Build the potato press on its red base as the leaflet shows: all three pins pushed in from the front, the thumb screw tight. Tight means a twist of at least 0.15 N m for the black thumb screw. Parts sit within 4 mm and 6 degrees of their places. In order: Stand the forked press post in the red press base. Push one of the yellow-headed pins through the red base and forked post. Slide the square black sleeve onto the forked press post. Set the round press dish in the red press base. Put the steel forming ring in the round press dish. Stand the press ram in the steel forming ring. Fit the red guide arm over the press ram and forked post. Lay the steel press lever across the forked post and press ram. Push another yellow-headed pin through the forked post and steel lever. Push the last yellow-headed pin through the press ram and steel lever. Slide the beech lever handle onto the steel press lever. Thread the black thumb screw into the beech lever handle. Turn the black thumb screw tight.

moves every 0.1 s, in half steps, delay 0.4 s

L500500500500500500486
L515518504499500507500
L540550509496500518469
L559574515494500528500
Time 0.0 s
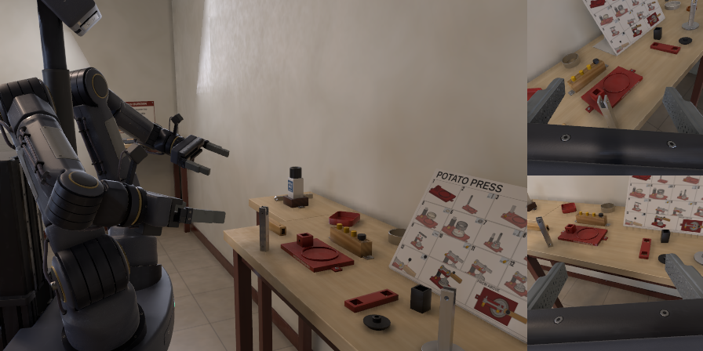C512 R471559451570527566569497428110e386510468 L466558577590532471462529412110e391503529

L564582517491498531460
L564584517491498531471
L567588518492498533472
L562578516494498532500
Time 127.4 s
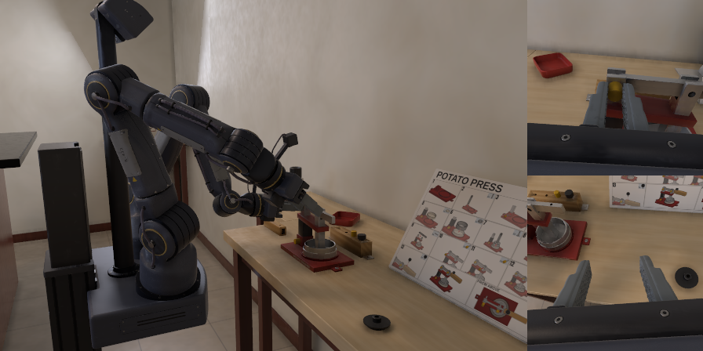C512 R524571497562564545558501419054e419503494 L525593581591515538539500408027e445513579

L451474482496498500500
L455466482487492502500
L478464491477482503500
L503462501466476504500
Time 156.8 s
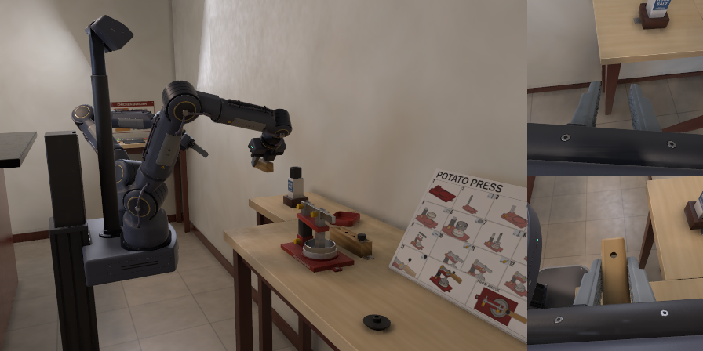C512 R495569629470564570592500540026e447513551 L440574719575564516521500402031e318533713

B500427501
B500427501
B501430501
B501432501
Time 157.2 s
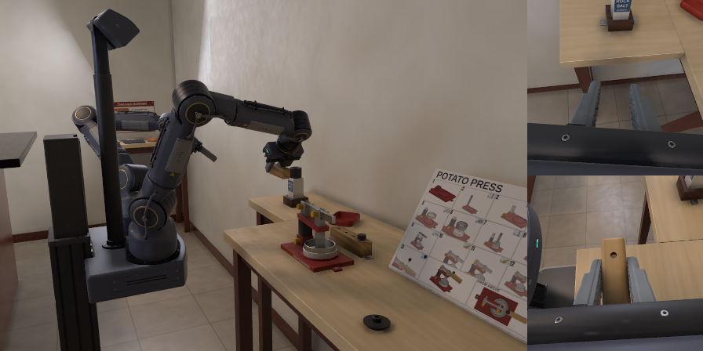C512 R506569605469564570592500540026e456513531 L450574695575564516521500402031e326533692

B500433501
B500437501
B500441501
B500444501
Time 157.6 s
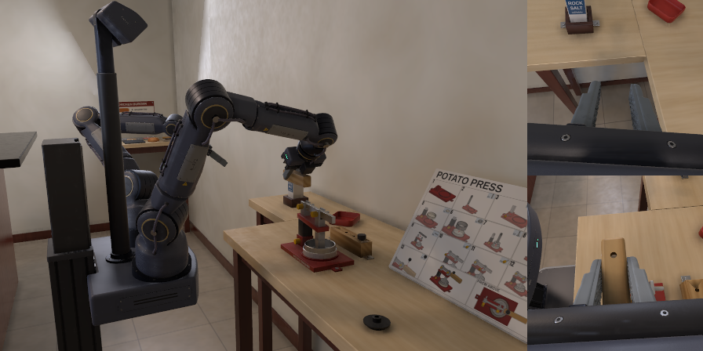C512 R520569574469564570591500541026e472513496 L464575664575564516521500402031e342533656

B500451501
B500455501
B500461500
B500468500
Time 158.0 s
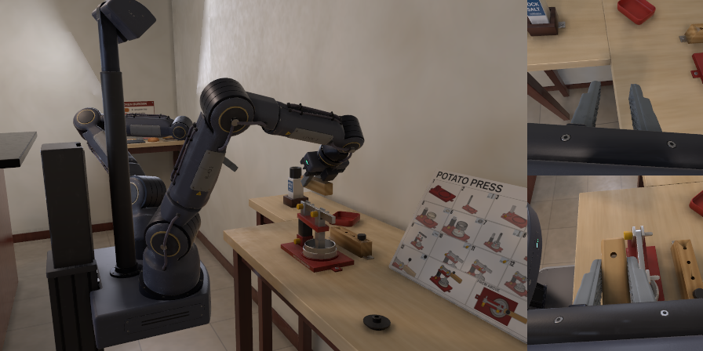C512 R530569553469564570591500541026e481513477 L474574642575564517522500402031e350533638

B500476501
B500483501
B500490500
hold
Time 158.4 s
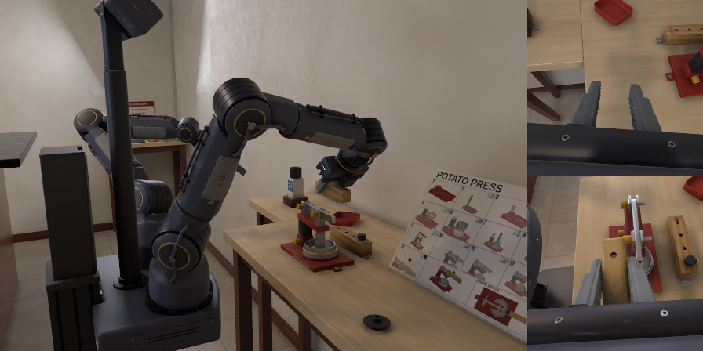C512 R538569536469564570591500541026e489513460 L481574625575564517522500402031e358533620

hold
hold
hold
hold
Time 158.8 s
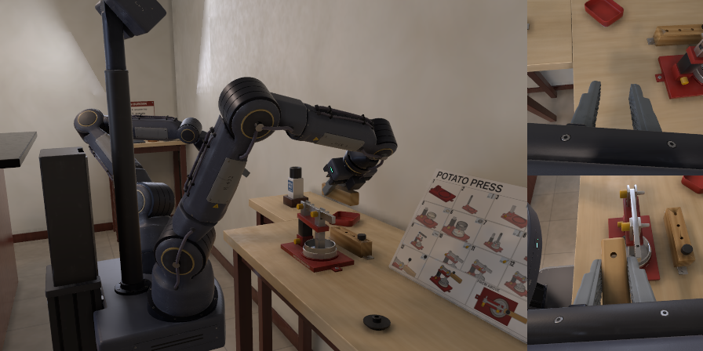C512 R540569530469564570591500541026e492513452 L484574620575564517522500402031e361533613

R513532500
R528568502
R539592503
R540592504500502500500
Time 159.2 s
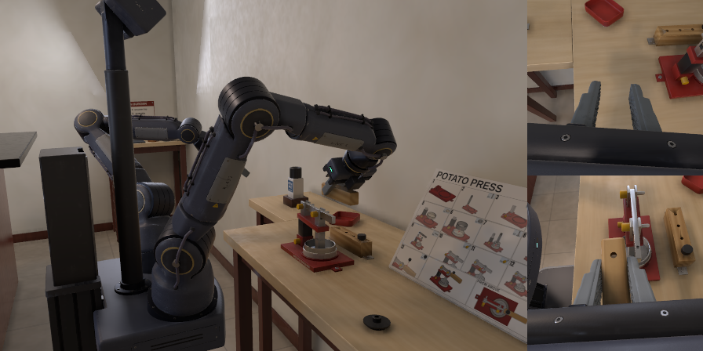C512 R540569531469564570591500541026e492513452 L484574620575564517522500402031e361533613

R524574517
R505548529
R497522521
hold
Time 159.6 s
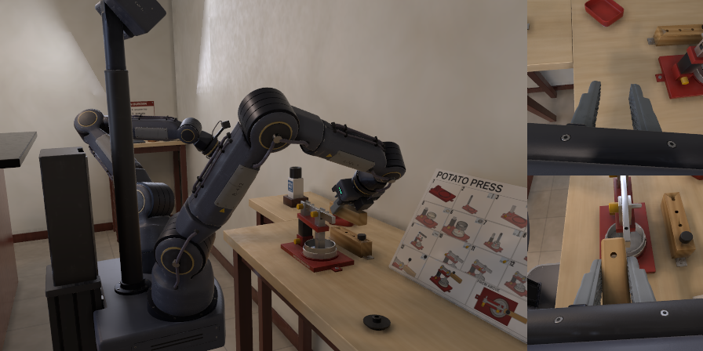C512 R547584532468564570591500541026e501517453 L484574620575564517522500402031e361533613

hold
hold
hold
hold
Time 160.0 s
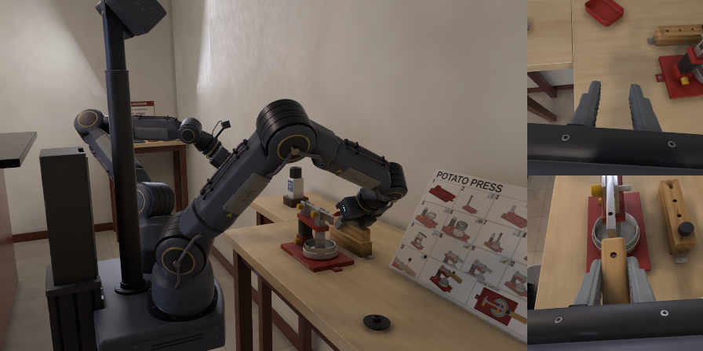C512 R549593536469564570591500541026e509523454 L484574620575564517522500402031e361533613

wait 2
R494498505498502501500
R489498510498504501500
R488496513
R490498512
R493498513
R494498510
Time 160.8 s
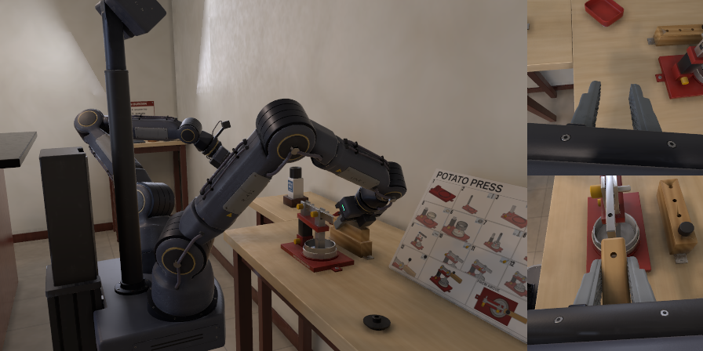C512 R548593537470565570592501539026e508522455 L484574620575564517522500402031e361533613

R496498504
hold
hold
R494498510
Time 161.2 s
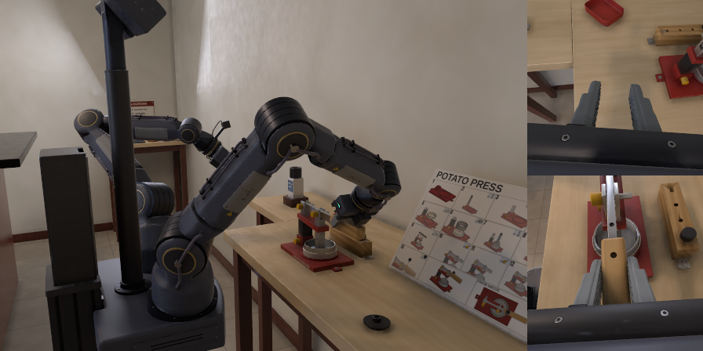C512 R547593540470565570592501539026e508522456 L484574620575564517522500402031e361533613

R489498519
R487498522
R488498521
R488498521
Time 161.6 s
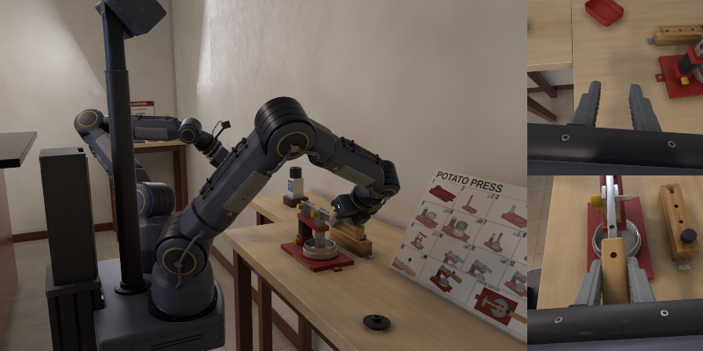C512 R547593540470565570592501539026e508522456 L484574620575564517522500402031e361533613

R488498521
R490498516
R491498513
hold
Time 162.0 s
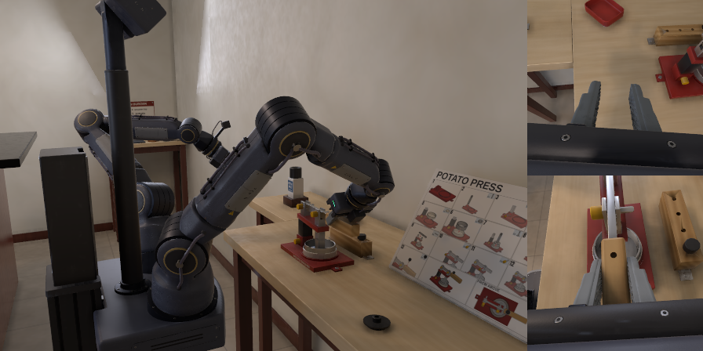C512 R544593546470565570592501539026e509522458 L484574620575564517522500402031e361533613

hold
hold
R498498501
hold
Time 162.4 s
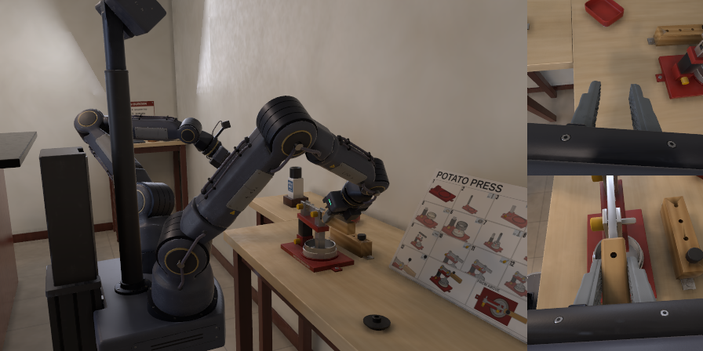C512 R543593549470565570592501539026e509521459 L484574620575564517522500402031e361533613

hold
hold
R497498499500500500516
hold
hold
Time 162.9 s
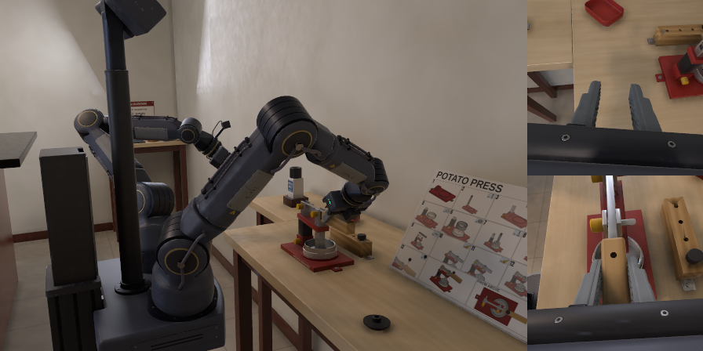C512 R543593550470565570592501539026e509521459 L484574620575564517522500402031e361533613

hold
hold
hold
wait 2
R504478482
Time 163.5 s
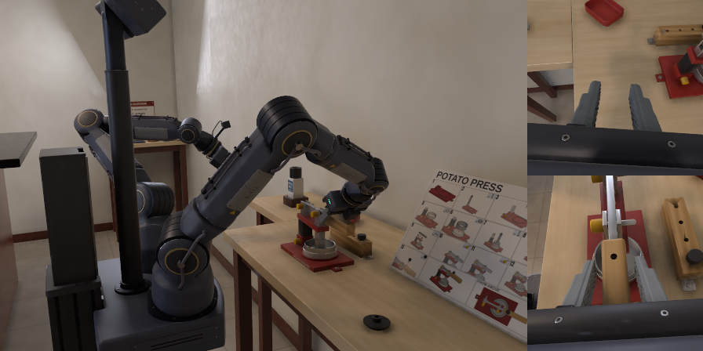C512 R543593550470565570592501539042e509521460 L484574620575564517522500402031e361533613

R512456467499498498500
R518448469499490494500
R519456484499480489500e507506501
R516468501499470485500
R515480512497464481500
R516484523497456477500
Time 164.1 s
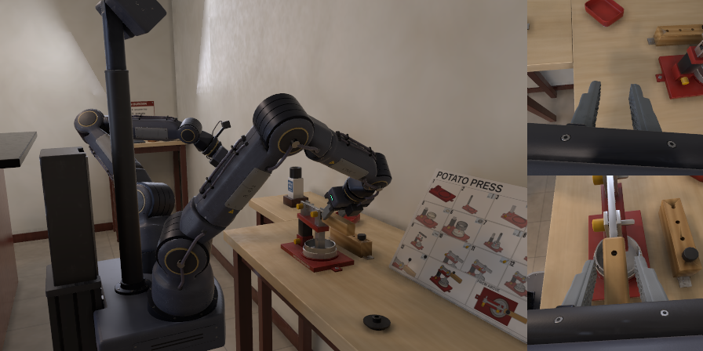C512 R544587545470565569592500540042e506519458 L483574620575564517522500402031e361533613

R517486529498450474500
R518488531497448472500
R520492530497448472500
R519498529497448472500
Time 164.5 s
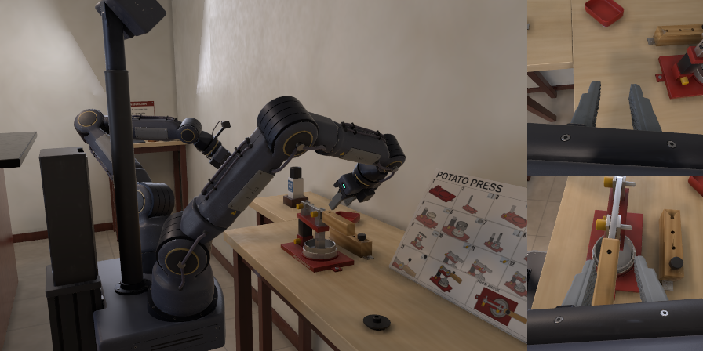C512 R548581546464569562582492557042e510522461 L484574620575564517522500402031e361533613

R518506527497448472500
R517510525497450472500
R518516522495450473500
R520524521497448472500
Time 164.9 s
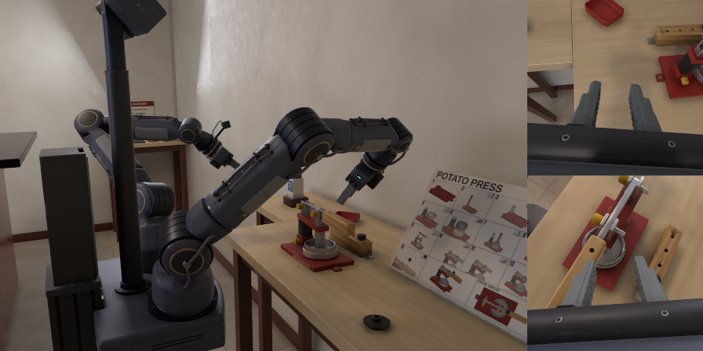C512 R553579553458580543547479586042e521530477 L484574620575564517522500402031e361533613

R520530521497448472500
R520532521497450472500
R520534521496448470500
R521536519497448472500
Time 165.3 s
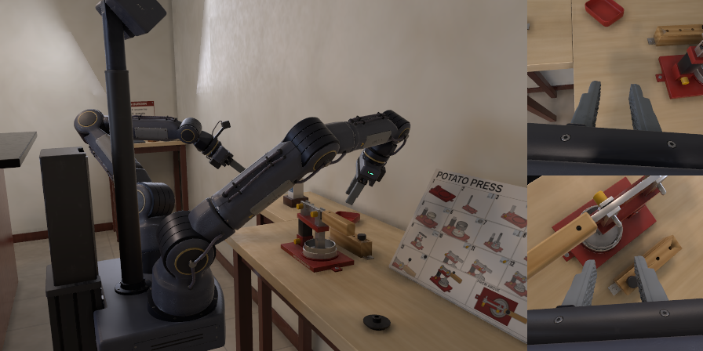C512 R558582559462589525506475597042e524535491 L483574620575564517522500402031e361533613

R521536519497450472500
R522536521497448472500
R521534523497448472500
R520530521496454475500e497510517
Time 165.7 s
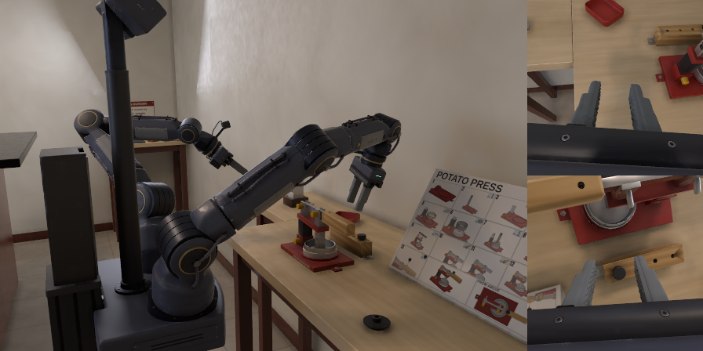C512 R562589564474596510464481591042e524539501 L483574620575564517522500402031e361533613

R515524517498462479500
R509514509500478487500
R503504501500492496500
hold
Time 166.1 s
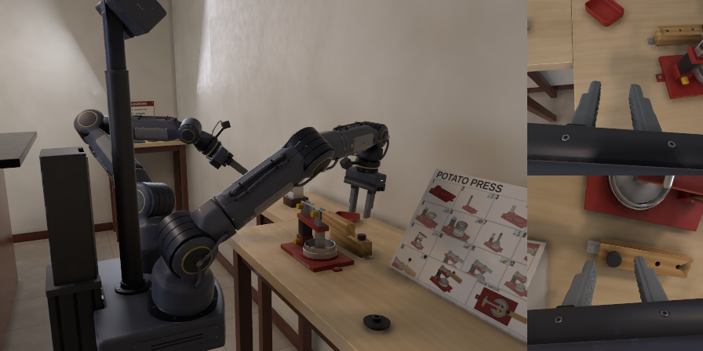C512 R567598569492600501429494570042e523541507 L483575620575564517522500402031e361533613

hold
hold
hold
R500498496
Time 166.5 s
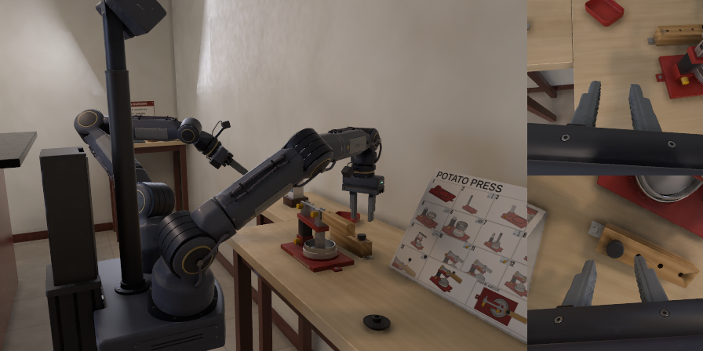C512 R569600571500600500420500559042e523541507 L483574620575564517522500402031e361533613

hold
hold
R498498496
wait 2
R497520499
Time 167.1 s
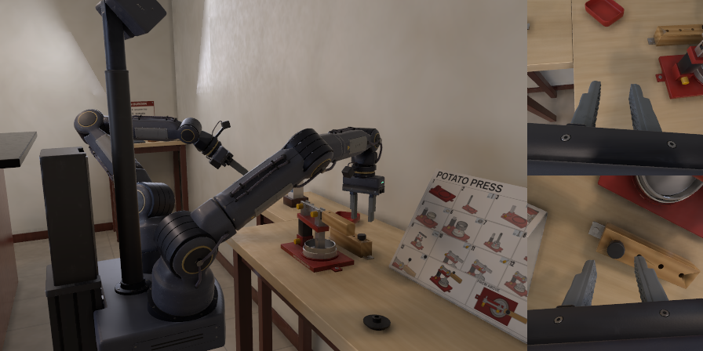C512 R569600570500600500420500559042e523541507 L483574620575564517522500402031e361533613

R497542499502500499500
R497550499
R499544498
R499538498
R498530496
R496516497
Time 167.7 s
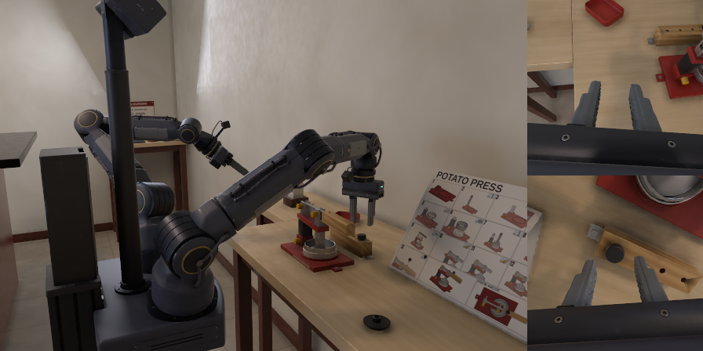C512 R569606571500600500420500560042e525542506 L483575620575564517522500402031e361533613

R499504498
hold
R499498498499500498460
R499498498499500498460
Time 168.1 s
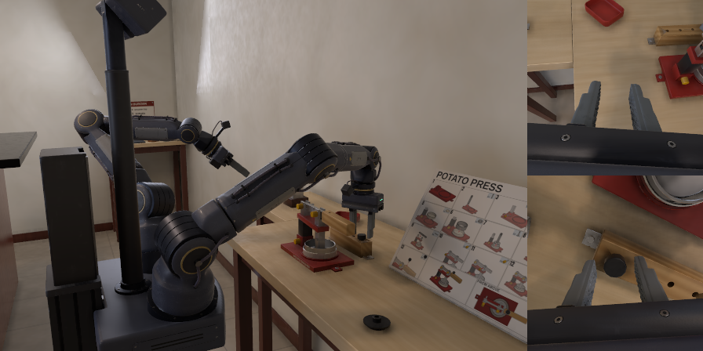C512 R569614570500600500420500560042e526544506 L484575620575564517522500402031e361533613

R499498498502500499460
hold
R498498496500500500470
hold
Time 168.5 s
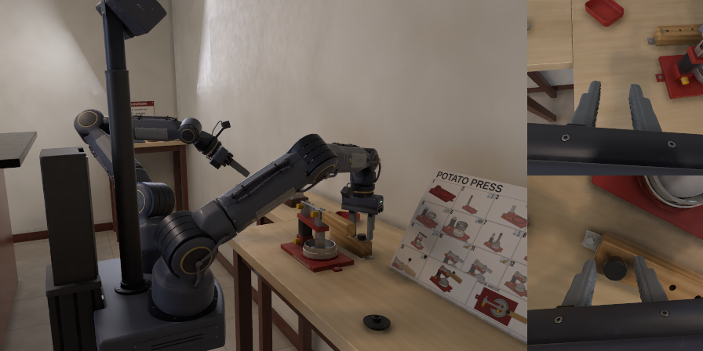C512 R569614571500600500420501560042e526544506 L484574620575564517522500402031e361533613

hold
hold
hold
hold
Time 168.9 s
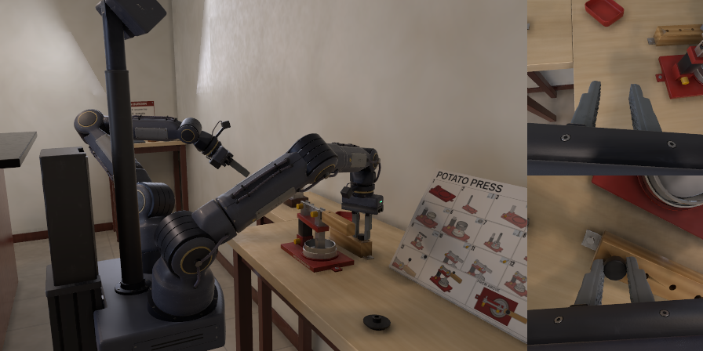C512 R569614570501600500420500560024e526544506 L483574620575564517522500402031e361533613

R499484498
R499470498
R497464499
R496466496500498500500
R486458489500488500500
R475448481500478500500
R465440475500470500500
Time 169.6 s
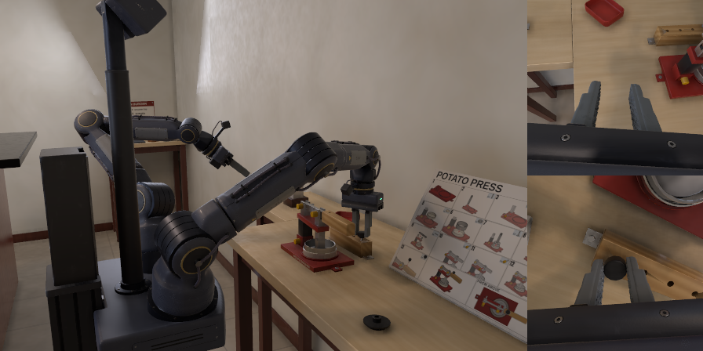C512 R569611571501600500420500559024e525543506 L484574620575564517522500402031e361533613

R461436472500466500500e487464460
R459434471500464500500
R458436470500464500500
R453442468498464501500
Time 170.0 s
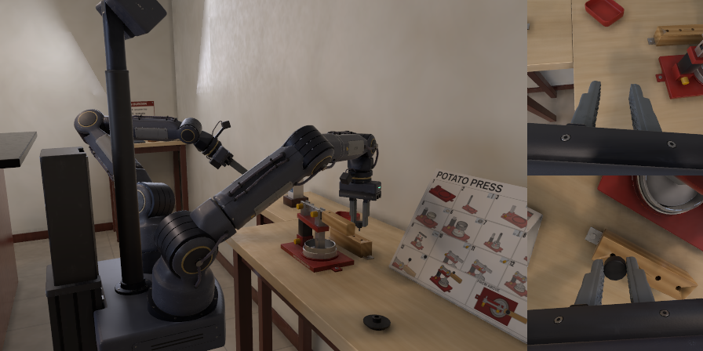C512 R565601568501600500413501550024e522535501 L484575620575564517522500402031e361533613

R449448465498464501500
R445456463500466500500
R445466463501468502500
R453488468501472502500
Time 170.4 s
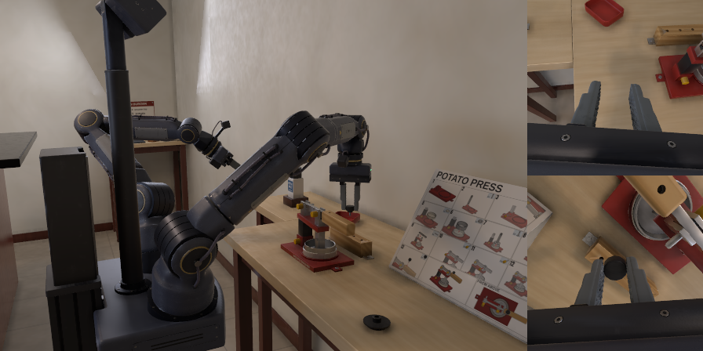C512 R556587562501600501403501525024e517527492 L484575620575564517522500402031e361533613

R469512478498482501500
R483514488498492501500
hold
hold
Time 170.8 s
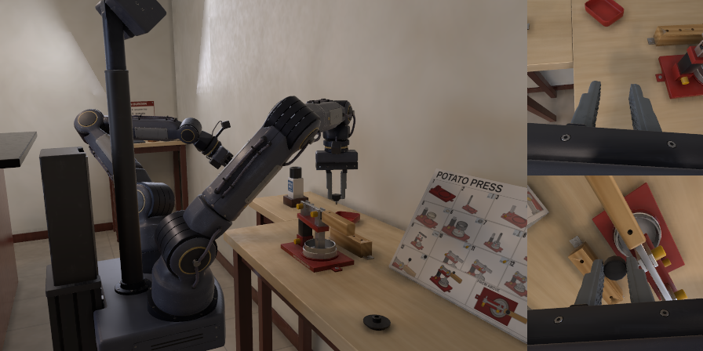C512 R545579555501600501400501500024e512520482 L483574620575564517522500402031e361533613

hold
R498502492
R499504485
R500504482
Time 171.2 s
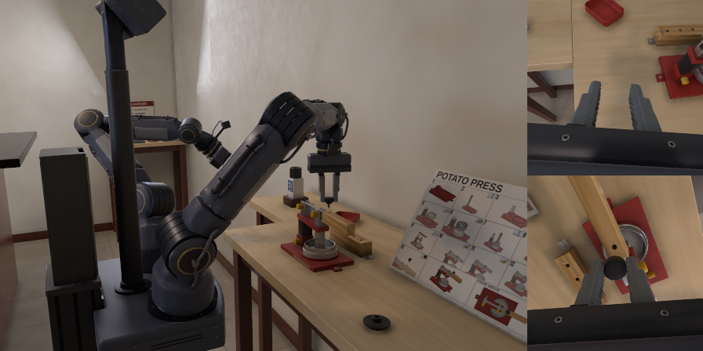C512 R542581553500600500400500495024e511520481 L484574620575564517522500402031e361533613

R501506484
R500508491
R498508496
R499510498
R499510498
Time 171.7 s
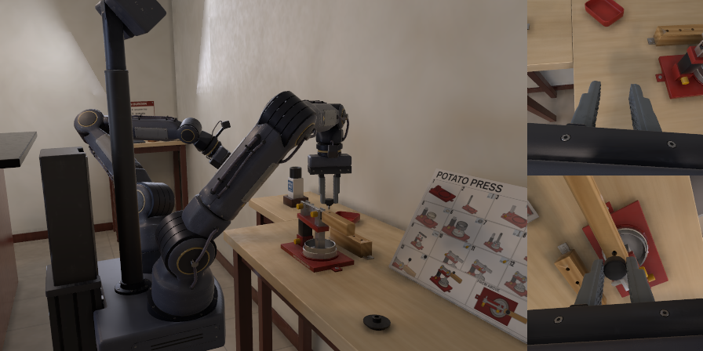C512 R542582551500600500400500495024e511519479 L484574620575564517522500402031e361533613

R499510498
R499508498
R498506496
R499502498502500499500
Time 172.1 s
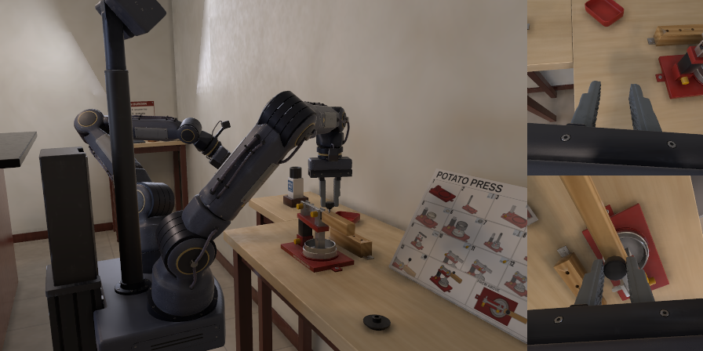C512 R542584550500600500400500495024e511520478 L483574620575564517522500402031e361533613

hold
hold
R499500498500544500500
R499500498500588500500e489492505
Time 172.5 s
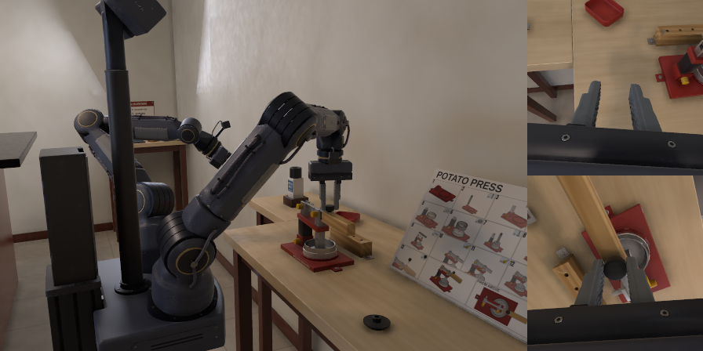C512 R542586550500600500400500495024e511520478 L483574620575564517522500402031e361533613

R497500499502602499500
R499500498502606499500
R499500498500606500500
R500500500500604500500
